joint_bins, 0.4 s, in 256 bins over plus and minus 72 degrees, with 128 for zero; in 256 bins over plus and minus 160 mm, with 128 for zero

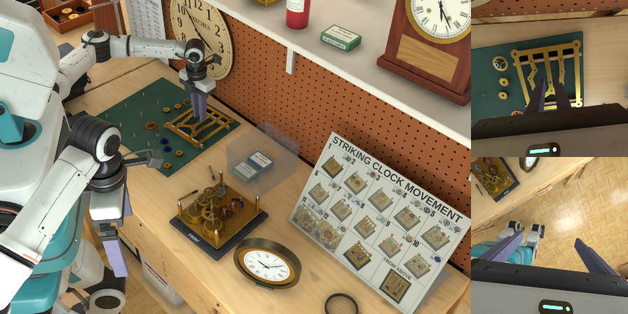R joints 158 55 -114 110 -43 109 -125, 301 -265 412, 0 0 -100, 0 -100 0, 128. L joints 69 71 -74 78 -96 85 -132, 462 513 56, 0 0 -100, 66 -75 0, 20. Torso joints 357. Base. Camera 465 -866 1199, 6 71 -70, 100 -10 -1

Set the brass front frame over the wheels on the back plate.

128 128 128 128 128 128 128 255 124 127 127 126 127 123 128 40 128 128 128 128
